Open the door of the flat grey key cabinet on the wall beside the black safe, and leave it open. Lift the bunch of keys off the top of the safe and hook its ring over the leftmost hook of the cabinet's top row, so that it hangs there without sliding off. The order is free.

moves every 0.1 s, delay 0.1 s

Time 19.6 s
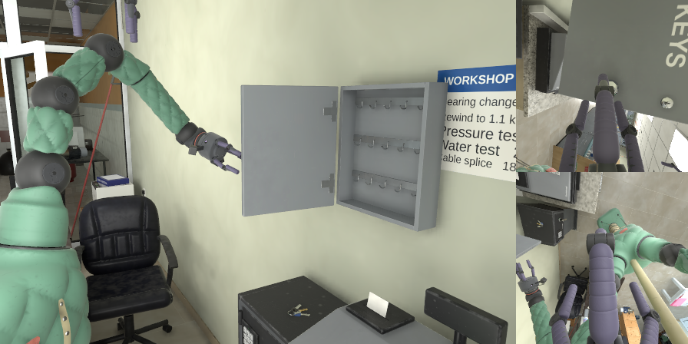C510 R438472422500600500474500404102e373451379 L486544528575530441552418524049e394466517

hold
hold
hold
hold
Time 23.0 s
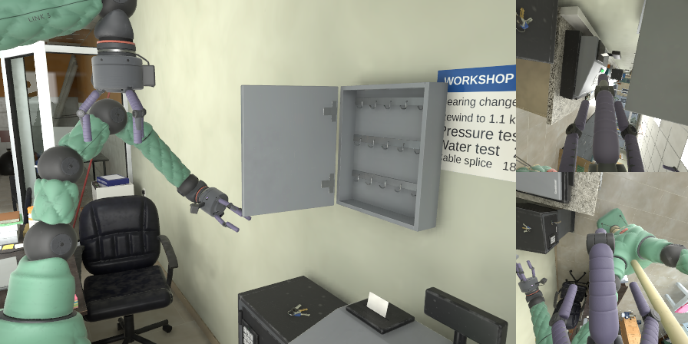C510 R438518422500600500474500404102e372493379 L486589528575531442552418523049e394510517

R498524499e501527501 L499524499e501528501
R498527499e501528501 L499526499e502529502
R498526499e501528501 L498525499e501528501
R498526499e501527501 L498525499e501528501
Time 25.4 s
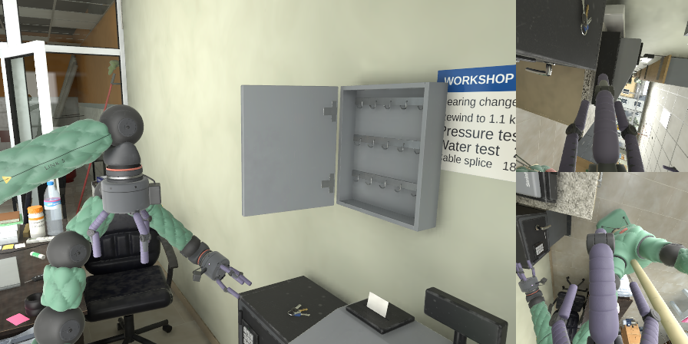C510 R438571422500600500474500404102e373549379 L486643528575531442552418524049e394565517

L498501499
hold
hold
L509492502505496496530
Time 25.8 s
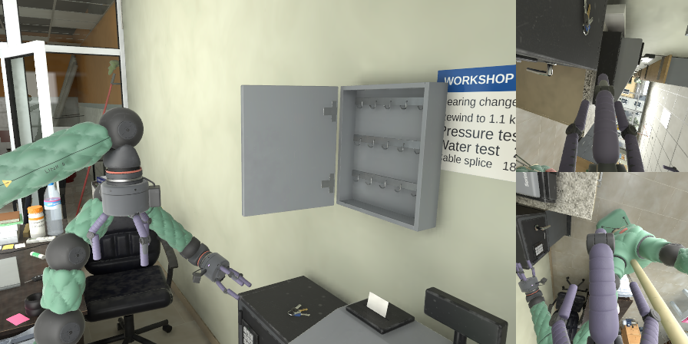C510 R438572422500600500474500404102e373551379 L486644528575531442552418523049e394566516

L519484505510492492500
L530479508515488488500
L536480509519486487500
L540486511522485487500
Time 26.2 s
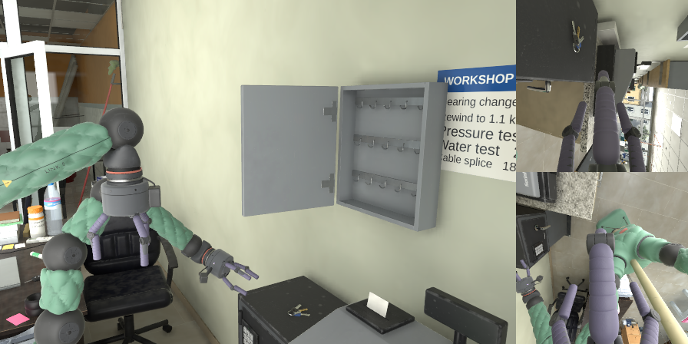C510 R438572422500600500474500404102e373551379 L494639530584530454542411517068e392565514

L541491512524484489500
L541496514525485491500
L540500515527485494500
L539502517528486498500
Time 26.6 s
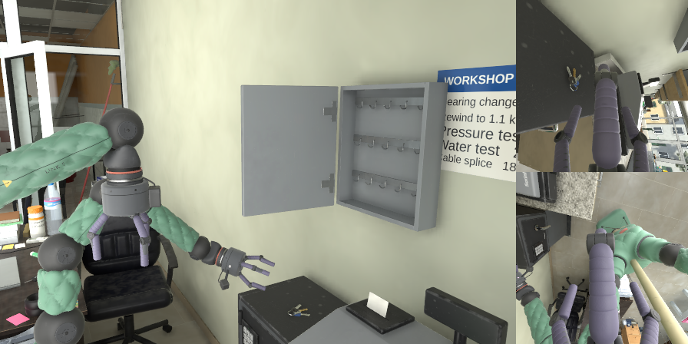C510 R438572422500600500474500404102e373551379 L509636534593528478528404496079e393565511

L539502518528486502500
L538501518527488507500
L535502516524489511500
L529504512520490515500
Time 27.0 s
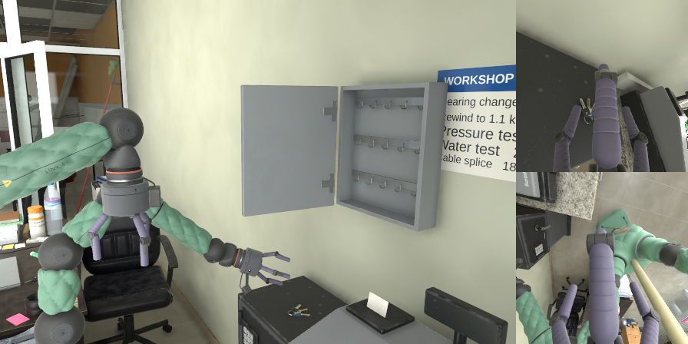C510 R438572422500600500474500404102e373551379 L523638541594534503534411470079e398568510

L523507509515491518500
L517507507511491520500
L512506507509490520500
L507503507508489520500
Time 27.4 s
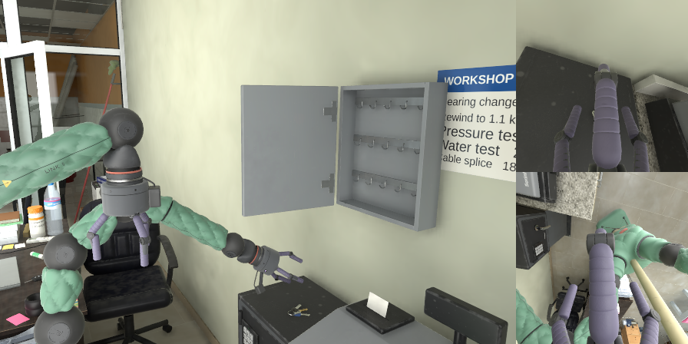C510 R438572422500600500474500404102e373551379 L532641545583552521555427459079e405570509

L503501507507488520500
L500500507506490521500
L497502505504492523500
L495505500501497525500
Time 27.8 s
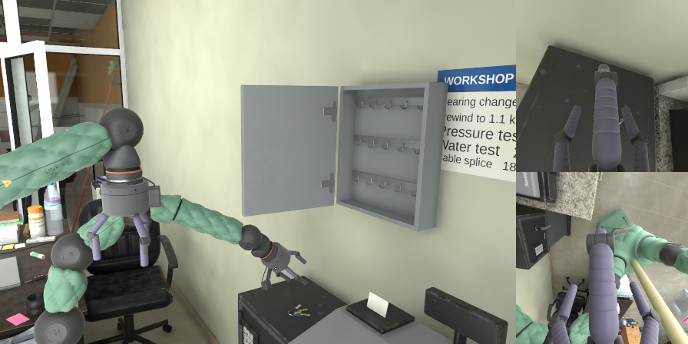C510 R438572422500600500474500404102e373551379 L533642548564568535576447463079e412572507

L494510494498502525500
L493513489494507524500
L493515485492511523500
L494514482490515521500
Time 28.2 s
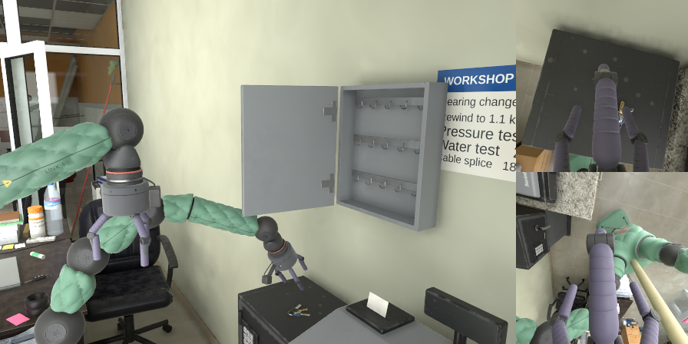C510 R438572422500600500474500404102e373551379 L531646546542585531588471461079e421574507

L494514479490519520500
L495513476490522519500
L496513474490524518500
L497512472491525518500
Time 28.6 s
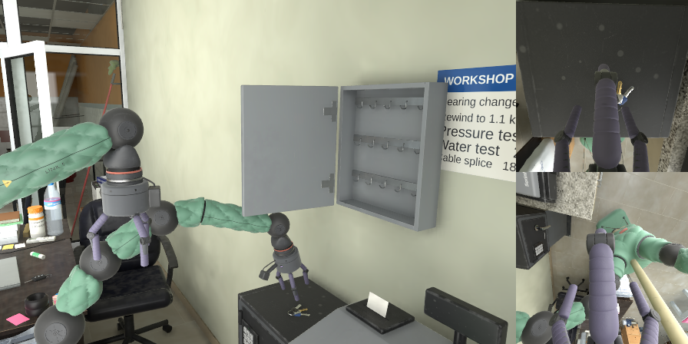C510 R438572422500600500474500404102e372551379 L530652538524596513582487444079e430580509

L497512472493525517500
L496510475496522515500
L496508480498518512500
L497504488499511508500
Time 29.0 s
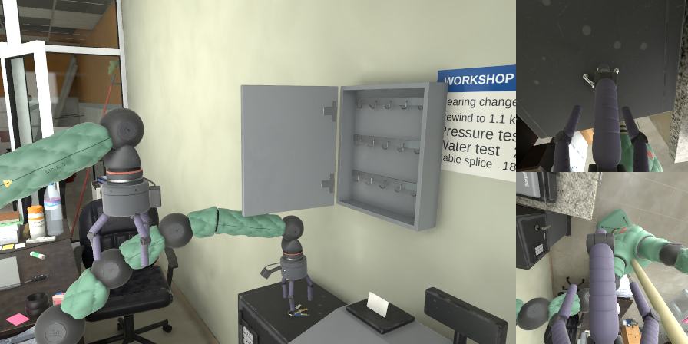C510 R438572422500600500474500404102e372551379 L529656529505600500564497423079e440589507

hold
hold
hold
hold
L498498499
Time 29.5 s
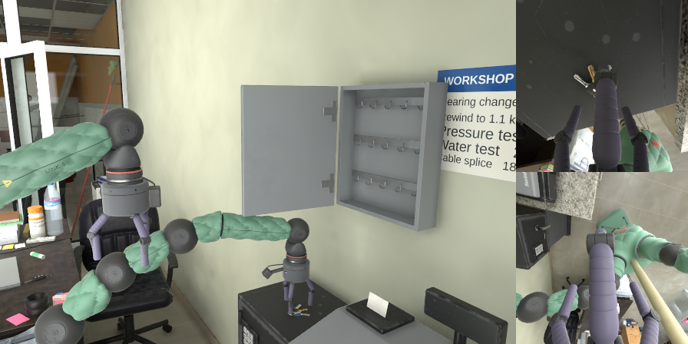C510 R438572422500600500474500404102e372551379 L529657527500600500559499419079e444592506

hold
L499502500500501500500
L500510502
L501516503501502500500
L501517503
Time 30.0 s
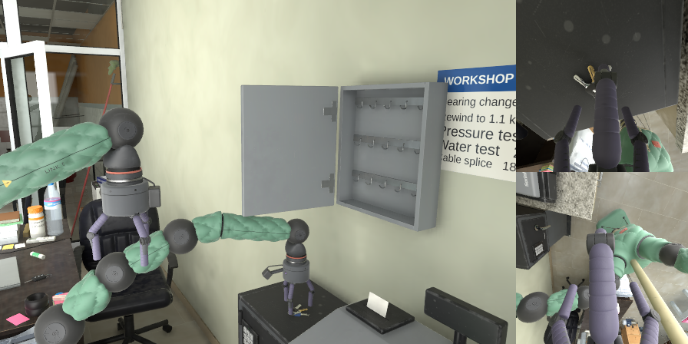C510 R438572422500600500474500404102e372551379 L529659527500600500558499419079e444593506

L500512501
L499506500
hold
hold
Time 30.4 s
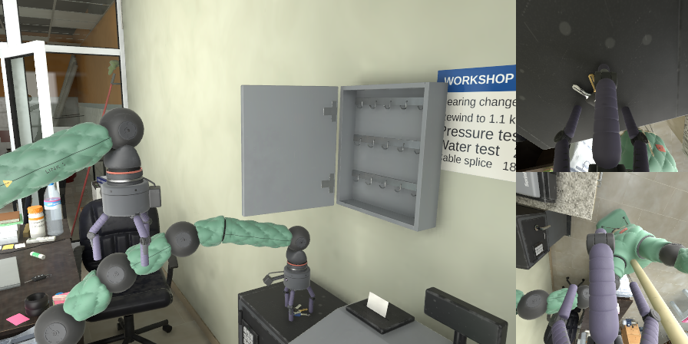C510 R438572422500600500474500404102e372551379 L530664528500600500557500418079e445595507

hold
L499498499500501500460
L499498499500501500460
L499498499500500500460
hold
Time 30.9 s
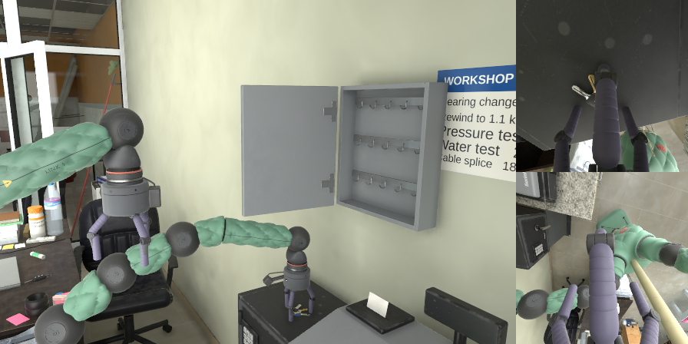C510 R438572422500600500474500404102e372551379 L530664528500600500556500417077e445595507

L499499500500500500490
L500501501500500500460
L499500500500500500460
L499500499500500500460
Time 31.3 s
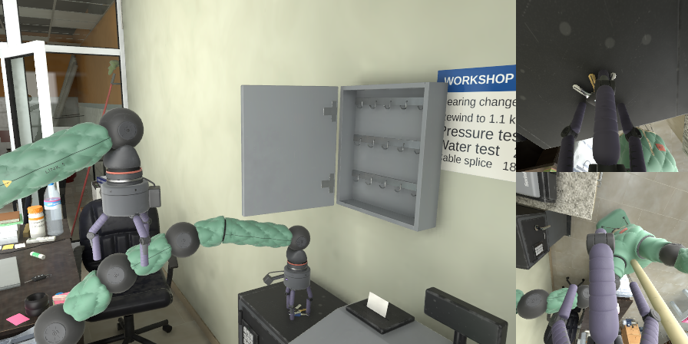C510 R438572422500600500474500404102e373551379 L530664528500600500557500418062e445595507

L499500499500500500490
L499500499500500500490
L498501499500500500460
L499502499500500500460
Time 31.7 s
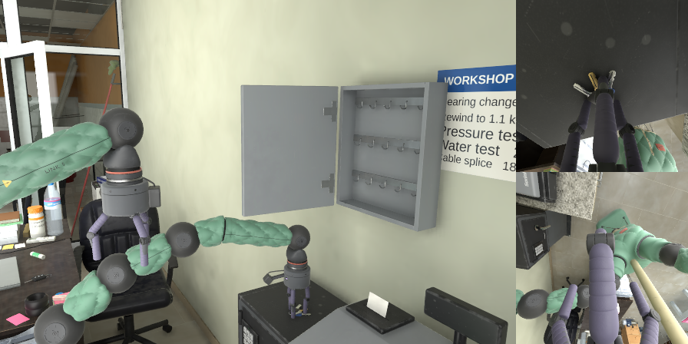C510 R438572422500600500474500404102e373551379 L530663529500600500557500418041e445595507

L498502499500500500490
L499502499500500500490
L498499499501500499490
L496494498501500498500
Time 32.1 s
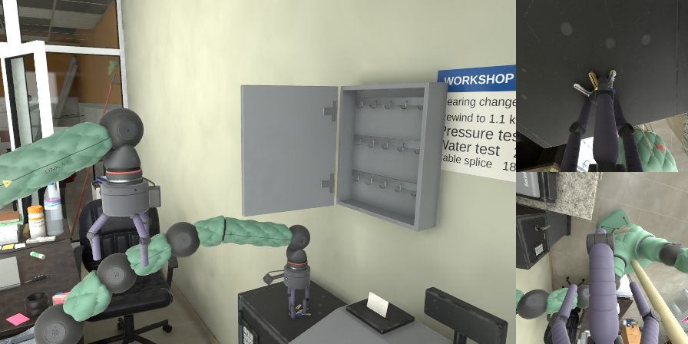C510 R438572422500600500474500404102e373551379 L530663529500600500557500418040e445595507

L493490497502500495500
L490488496503500492500
L486487495504500488500
L483489494505500486500
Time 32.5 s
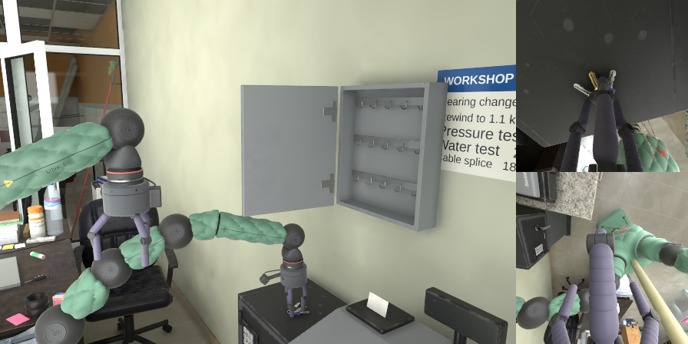C510 R438572422500600500474500404102e373551379 L528661528507600503557499418039e440589507

L482489493505500486500
L484490494505500487500
L488492495503500490500
L493495497
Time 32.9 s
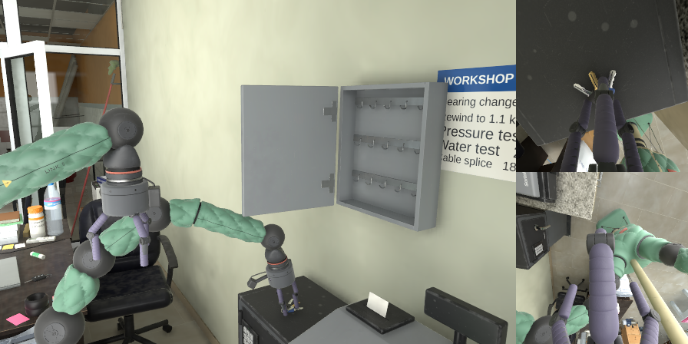C510 R438572422500600500474500404102e373551379 L522658526523597509556494418039e426576506

hold
hold
hold
hold
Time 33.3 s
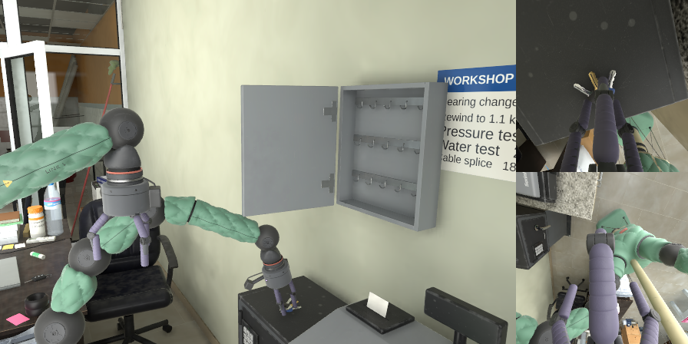C510 R438572422500600500474500404102e373551379 L521658525526596509556493417039e422574506

hold
hold
L499498500
L499498501
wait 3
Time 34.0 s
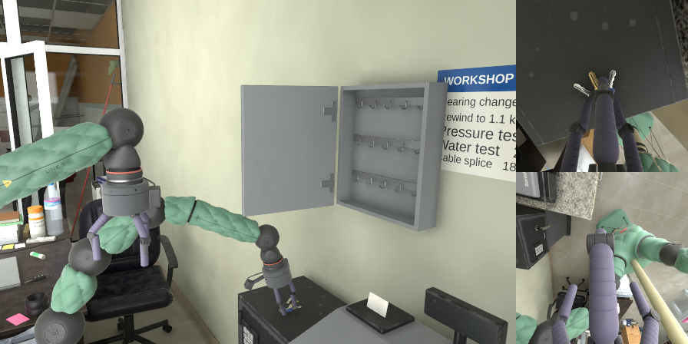C510 R438572422500600500474500404102e373551379 L521658526526596509556493417039e422574506

L502494500504508498500
L506490502509516495500
L511484503514524492500
L514481504517527489500
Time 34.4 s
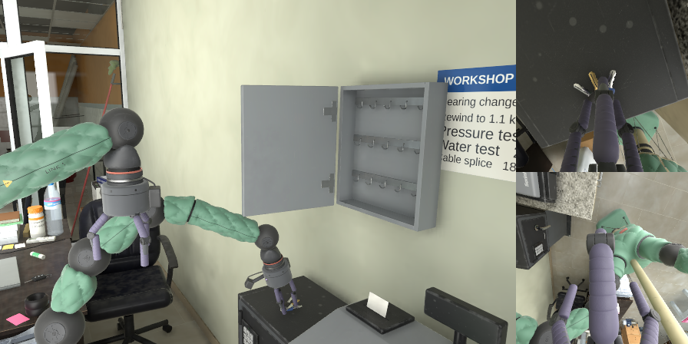C510 R438572422500600500474500404102e373551379 L522657526529595511549495413039e422573506

L517478504520527488500
L518479503522526487500
L519479500524526488500
L518481497525527490500
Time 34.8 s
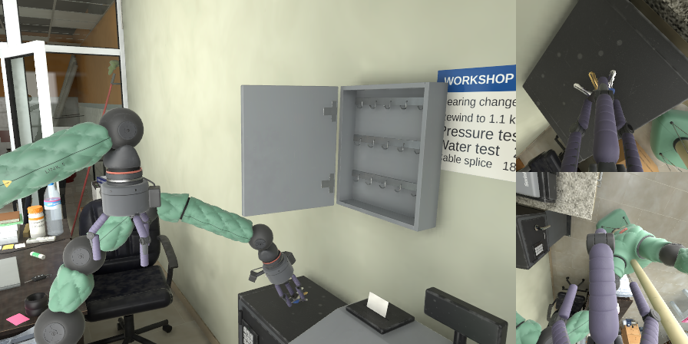C510 R438572422500600500474500404102e373551379 L528650528546586520519512403039e417570505

L517482494527528493500
L516484492529529496500
L516486489531529499500
L516488487533529501500
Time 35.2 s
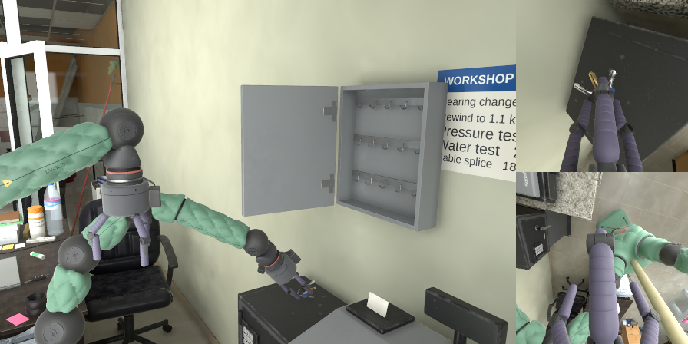C510 R438572422500600500474500404102e373551379 L535645527562574527488543411039e415569504

L518487483534528503500
L520486480536525505500
L523481478536519507500
L525475478536512508500
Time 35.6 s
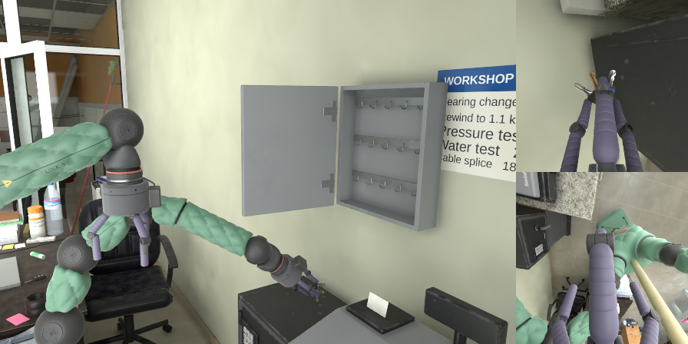C510 R438572422500600500474500404102e373551379 L542641521570564533460573444039e417571501

L524463481535506507500
L521454486535503506500
L517444492535503505500
L514438496535504506500
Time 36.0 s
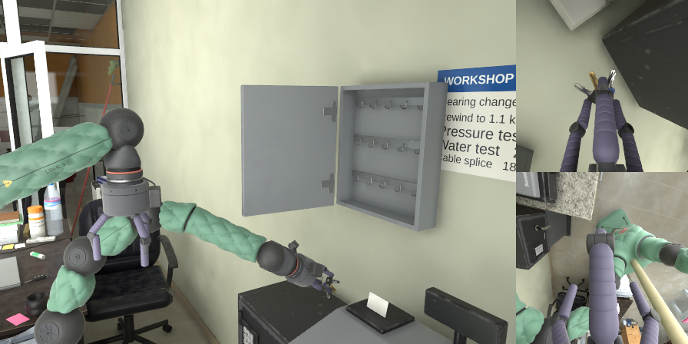C510 R438572422500600500474500404102e373551379 L551630515569552550448584485039e425573494

L511432499535504507500
L509430501535504508500
L507429502534503510500
L505429504533502512500
